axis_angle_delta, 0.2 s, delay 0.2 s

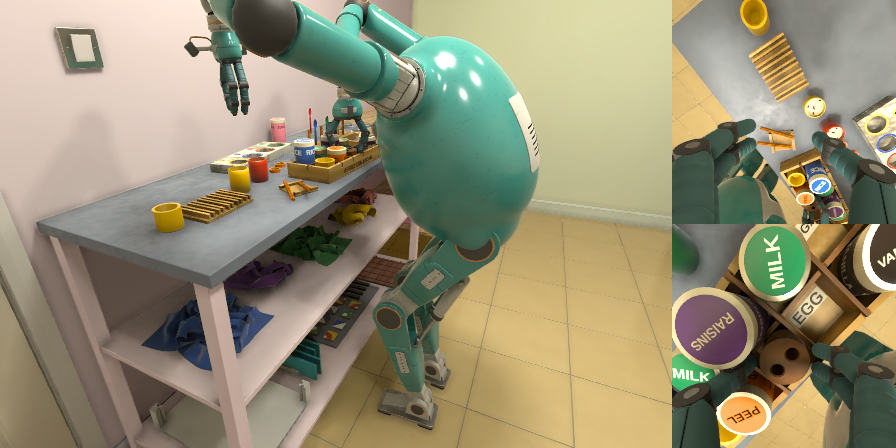R 276 7 902, 2 -3 -100, -77 -64 0, 60, tips 0 -39 145, 12 38 147, -12 38 146. L 376 369 1067, -1 -1 -100, 83 -56 0, 61, tips 0 40 145, 12 -38 147, -12 -38 147. Base. Camera -236 1030 1167, 44 -80 -41, -88 -47 -3

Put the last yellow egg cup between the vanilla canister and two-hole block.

right position: 0.0 0.0 0.0; gripper: 6.1; thumb: 0.0 0.0 0.0; index: 0.0 0.0 0.0; middle: 0.0 0.1 0.0
left position: 0.9 1.9 -0.4; rotation: -0.99 0.12 0.10 1.0; gripper: 6.2; thumb: 0.0 0.0 0.0; index: 0.0 -0.1 0.0; middle: 0.0 0.0 0.0
base: 0.0 0.0 0.0
